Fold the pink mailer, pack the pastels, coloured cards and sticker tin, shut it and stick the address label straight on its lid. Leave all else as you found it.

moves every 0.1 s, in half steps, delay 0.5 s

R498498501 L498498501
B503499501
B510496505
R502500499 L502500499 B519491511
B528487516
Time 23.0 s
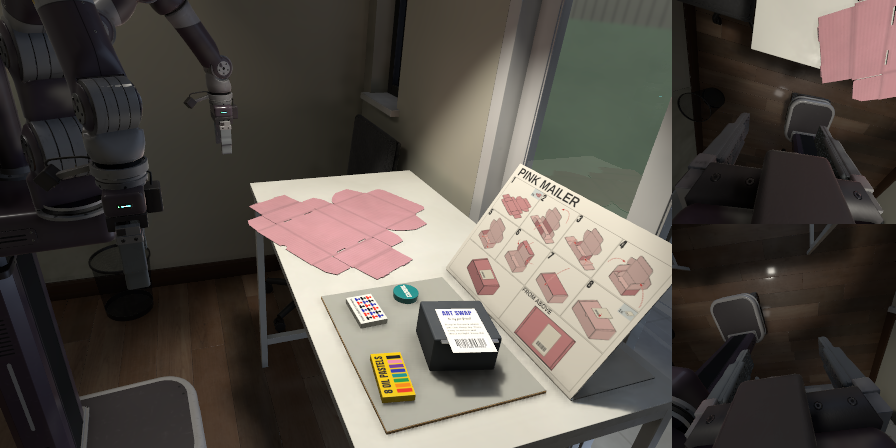C527 R429595395501600500538500407094e394490431 L418613585500600500537500407094e382503557

B537484521
B546481525
B552479528
B556477531
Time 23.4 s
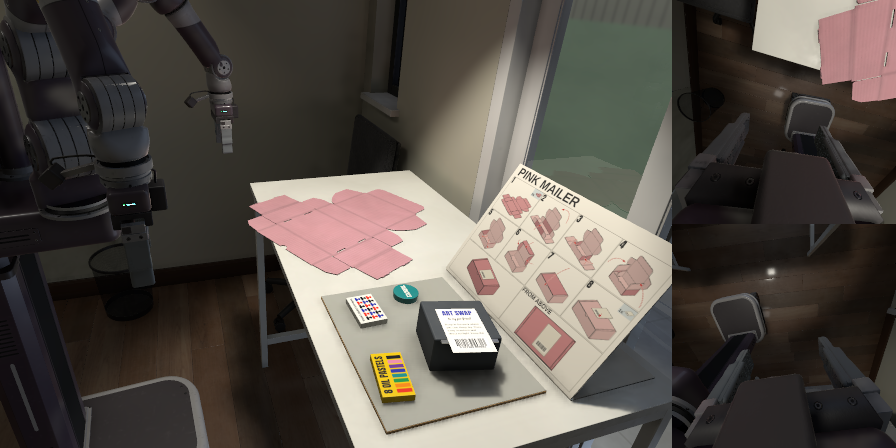C527 R432594396501600500539500408094e396490431 L418612586501600500538500407094e383503558

B560475533
B562474534
B562474534
B561475534
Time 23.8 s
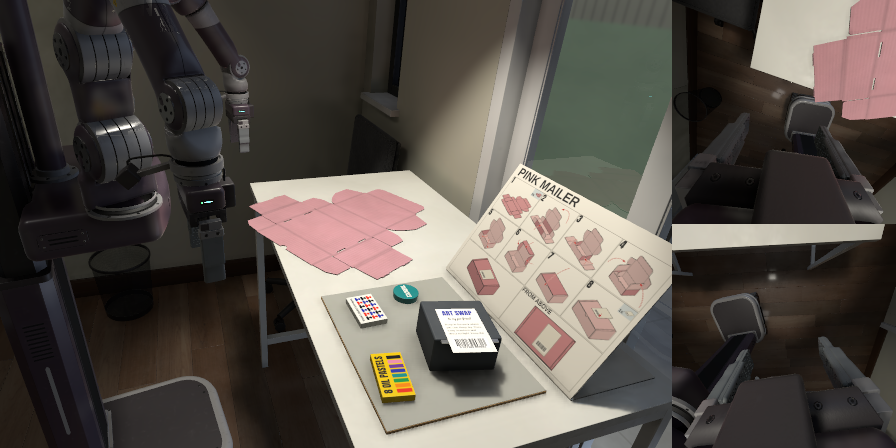C527 R457595401501600500545500411094e416490434 L431613590500600500544500410094e395503559

B559476532
B554477530
B548480527
B541483523
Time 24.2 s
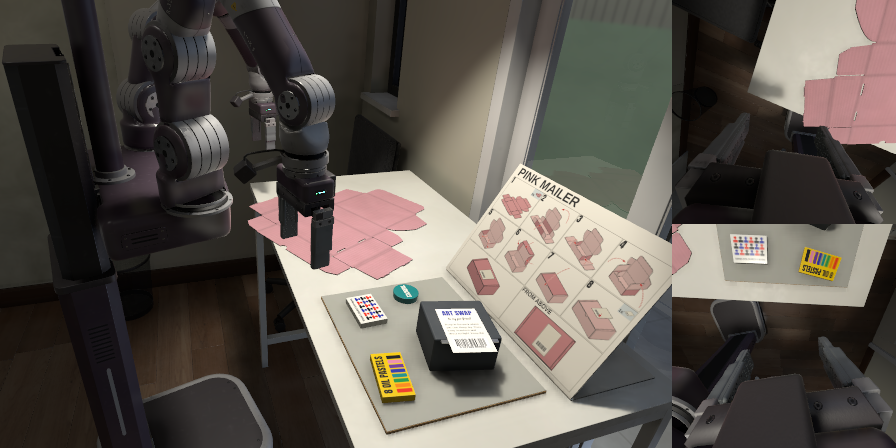C527 R493595412501600500554500416094e448490440 L448613597500600500552500415094e415503563

B532486518
B523489513
B514494507
hold
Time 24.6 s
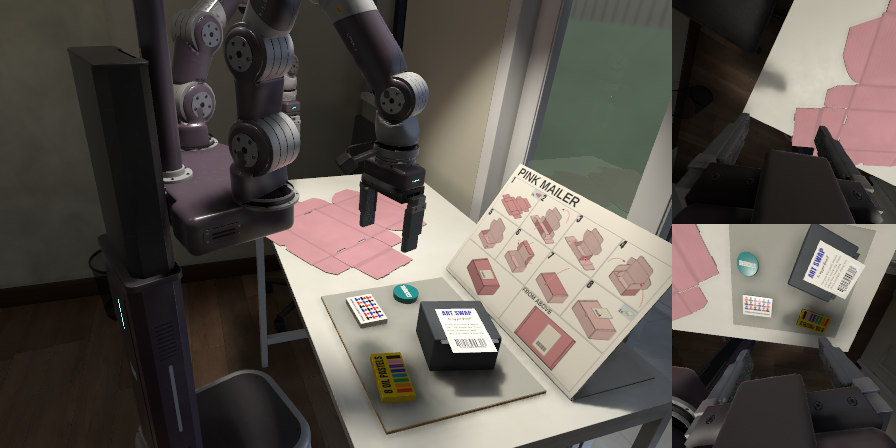C527 R526595427500600500561500421094e479490450 L464613607500600500560500420094e434503569

hold
hold
hold
hold
